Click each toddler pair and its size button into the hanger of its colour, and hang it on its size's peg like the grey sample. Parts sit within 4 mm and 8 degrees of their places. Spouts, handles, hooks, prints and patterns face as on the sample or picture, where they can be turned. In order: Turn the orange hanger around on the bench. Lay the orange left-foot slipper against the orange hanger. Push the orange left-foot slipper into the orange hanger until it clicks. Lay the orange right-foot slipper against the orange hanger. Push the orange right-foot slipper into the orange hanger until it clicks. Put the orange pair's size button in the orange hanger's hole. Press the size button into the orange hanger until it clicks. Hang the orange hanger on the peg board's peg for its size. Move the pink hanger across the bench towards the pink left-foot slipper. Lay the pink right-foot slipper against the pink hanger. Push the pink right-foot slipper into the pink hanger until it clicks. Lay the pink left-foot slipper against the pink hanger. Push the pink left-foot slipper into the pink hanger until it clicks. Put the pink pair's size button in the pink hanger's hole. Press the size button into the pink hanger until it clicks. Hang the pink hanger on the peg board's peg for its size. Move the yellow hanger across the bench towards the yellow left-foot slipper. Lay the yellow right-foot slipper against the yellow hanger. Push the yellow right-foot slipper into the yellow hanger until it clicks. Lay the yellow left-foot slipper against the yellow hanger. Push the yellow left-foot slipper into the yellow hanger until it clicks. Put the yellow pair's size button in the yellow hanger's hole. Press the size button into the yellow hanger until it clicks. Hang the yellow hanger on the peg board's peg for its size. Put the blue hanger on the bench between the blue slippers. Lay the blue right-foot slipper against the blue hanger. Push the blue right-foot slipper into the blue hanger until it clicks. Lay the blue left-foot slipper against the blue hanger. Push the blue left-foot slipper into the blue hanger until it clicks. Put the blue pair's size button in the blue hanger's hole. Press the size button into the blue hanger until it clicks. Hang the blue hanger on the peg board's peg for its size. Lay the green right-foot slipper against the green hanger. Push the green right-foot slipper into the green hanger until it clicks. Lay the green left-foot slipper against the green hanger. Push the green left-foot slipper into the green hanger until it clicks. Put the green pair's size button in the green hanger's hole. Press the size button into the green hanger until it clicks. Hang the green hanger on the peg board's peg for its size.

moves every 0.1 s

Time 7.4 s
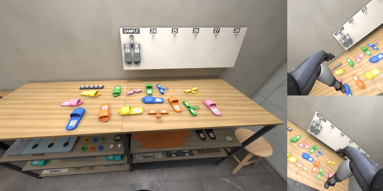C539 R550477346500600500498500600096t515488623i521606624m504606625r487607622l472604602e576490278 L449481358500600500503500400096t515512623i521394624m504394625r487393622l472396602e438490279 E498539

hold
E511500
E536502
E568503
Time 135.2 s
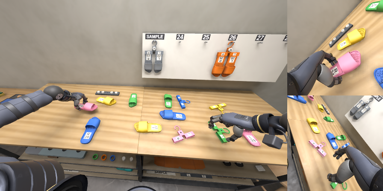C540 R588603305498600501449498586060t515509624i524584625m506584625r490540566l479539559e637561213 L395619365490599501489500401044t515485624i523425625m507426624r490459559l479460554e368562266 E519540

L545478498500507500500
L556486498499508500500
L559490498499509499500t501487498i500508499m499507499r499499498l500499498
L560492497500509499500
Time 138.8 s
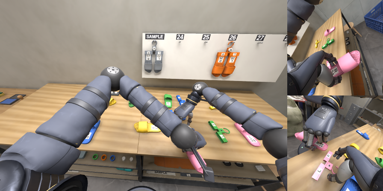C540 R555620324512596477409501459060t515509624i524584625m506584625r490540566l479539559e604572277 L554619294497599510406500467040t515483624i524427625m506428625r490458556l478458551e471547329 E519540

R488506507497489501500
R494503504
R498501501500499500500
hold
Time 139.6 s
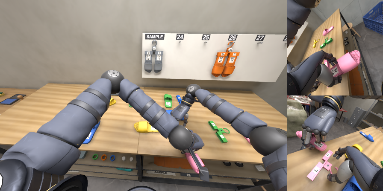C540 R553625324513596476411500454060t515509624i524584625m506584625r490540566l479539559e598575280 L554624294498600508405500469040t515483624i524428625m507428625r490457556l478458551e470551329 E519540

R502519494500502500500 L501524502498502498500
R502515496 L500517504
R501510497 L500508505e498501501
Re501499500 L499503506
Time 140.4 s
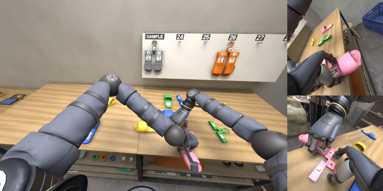C540 R553631323512596475411500455060t515509624i524584625m506584625r490540566l479539559e600577278 L553631299499600507405501470044t514486624i524426626m507427626r490457556l478458551e466555330 E519540

L498500507
L498500507
L498500506
L499500504
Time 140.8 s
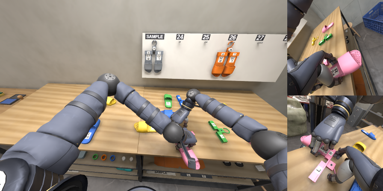C540 R553631323512596475411500455060t515509624i523584625m506584625r490540566l479539559e600577278 L552631301499600506405501470047t515487624i524425626m507425626r490457556l478458551e464555331 E519540

hold
L499500502500500500500
hold
Ri501500501 L500500501t501487499i499507499m499506498
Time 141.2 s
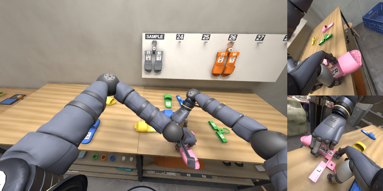C540 R553631323512596475410500456060t515509624i523584625m506584625r490540566l479539559e600577278 L552631301499600506404501470049t515489624i524424626m507425626r490457556l478458551e464555331 E519540

L500500500t500495500i499503500m500502500
Rm499501501 L500500499t499500500i500499500m500499500
Lt500501500i500499500m500498500
L500498500t500502500i500498500m500497500
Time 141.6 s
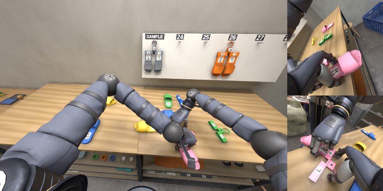C540 R553631323512596475410500455060t515509624i524584626m506584625r490540566l479539559e600577279 L552631301499600506405501470053t516491624i524422626m507423626r490457556l478458551e464555331 E519540

L500491500t500503500i500497500m500497500
Ri501500499 L500482499
Ri500500499m500501500 L501473492t500499500i500496500m500496500r500502502l500501501
L502469484t499496500i500498499m499497499r500501504l501502505e507477497
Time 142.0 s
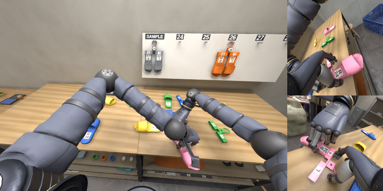C540 R553631323512596475411500455060t515509624i524584625m506584625r490540566l479539559e600577278 L553622299500600506405502470059t516492624i524418626m507419626r490458557l478459552e464551331 E519540

Rm501501500 L502479468501500501500r500503505l500501504e519483495
L503492455502500502500m499500499r500501506l500501503e532495492
L504500450l500500502e541503487
Rm500501501 L504504451502500501500t500499500r500499503e540515487
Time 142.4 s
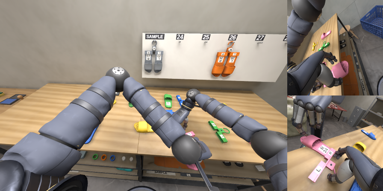C540 R553631323512596475411500455060t515509624i524584625m507585625r490540566l479539559e599577278 L554619280498600509405501470056t515489624i524418625m506418625r490460564l478460556e476547327 E519540

Rm500501501e500500500 L503514458r500500502l501500502e531540489
L503524468r500500502e520558490
L502527482l500500502e508553492
L501525494e499540494
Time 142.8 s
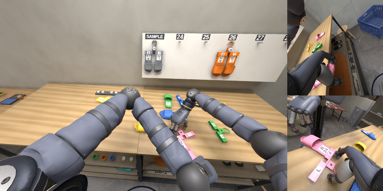C540 R553631323512596475411500455060t515509624i524584625m507584626r490540566l479539559e600577278 L555628268497600509405500470056t515489624i524418625m506418625r490460566l478460558e485567323 E519540

L499517503l500500501e491527499
L497509509e487516502
L496503512e486506505
L496501513
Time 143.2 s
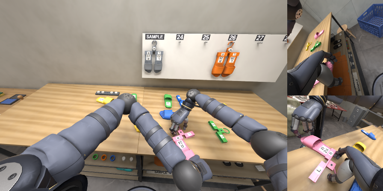C540 R553631323512596476411500455060t515509624i523584625m507585626r490540566l479539559e600577279 L554632272498600509404501471056t515489624i524418625m507418625r490460566l478460559e481575323 E519540

Rm499501500 L496500515501500501500l501501501
Ri502501501 L495500517
Ri502502501 L494500518
Ri505502501m500499500 L494501519m496504500
